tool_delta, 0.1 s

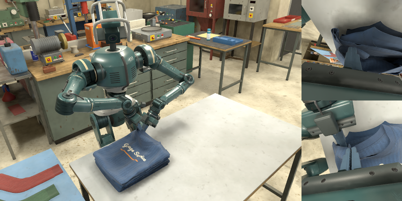R -98 788 1127, 30 93 22, 60 -1 -80, 3. L -95 857 1167, -55 71 -43, 61 0 -79, 0. Base. Camera 1724, -2 48 88, 100 4 0

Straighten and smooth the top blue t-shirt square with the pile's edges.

R500500500500500500498 L502501503500500500501
